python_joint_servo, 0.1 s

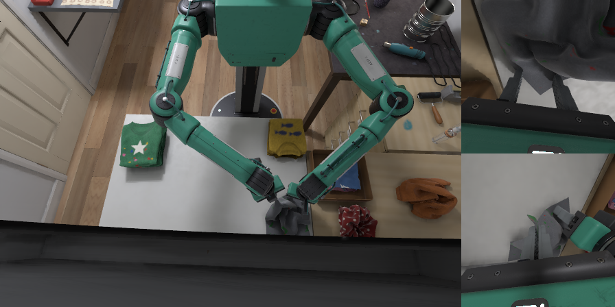R joints 89 11 -99 68 -75 63 -151, 687 65 106, 0 35 -94, -41 85 32, 3. L joints 85 29 -104 76 89 -73 -150, 684 177 19, 0 -1 -100, -30 -95 1, 48. Torso joints 597. Base. Camera 865 -86 970, -37 -2 -93, -2 100 -1
right.servo_j([1.547, 0.186, -1.736, 1.182, -1.314, 1.107, -2.638])
right.gripper.move(0.003)
left.servo_j([1.479, 0.507, -1.811, 1.333, 1.558, -1.268, -2.609])
left.gripper.move(0.048)
torso.move(0.597)
base.move(0.000, 0.000, 0.000)

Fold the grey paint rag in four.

right.servo_j([1.547, 0.186, -1.735, 1.181, -1.313, 1.107, -2.639])
right.gripper.move(0.000)
left.servo_j([1.475, 0.506, -1.811, 1.330, 1.556, -1.266, -2.611])
left.gripper.move(0.049)
